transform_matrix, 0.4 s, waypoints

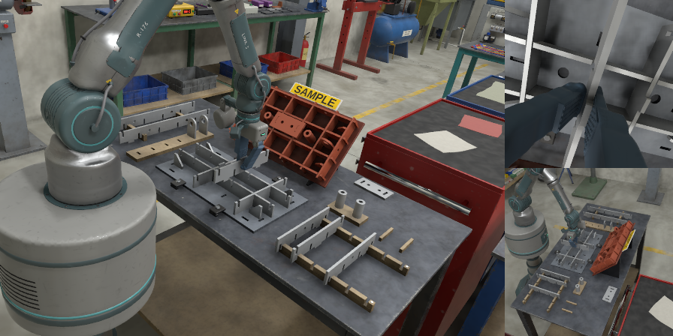R 447 -173 81, -1 0 -100, 26 97 0, 6. Base. Camera -545 -656 692, 80 36 -49, 47 -88 12
matrix: -0.967 0.256 -0.008 0.447 0.256 0.967 -0.002 -0.173 0.007 -0.003 -1.000 0.081; gripper: 0.006
base: 0.000 0.000 0.000

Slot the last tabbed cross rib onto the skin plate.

matrix: -0.967 0.256 -0.003 0.447 0.256 0.967 0.001 -0.172 0.003 0.000 -1.000 0.069; gripper: 0.000
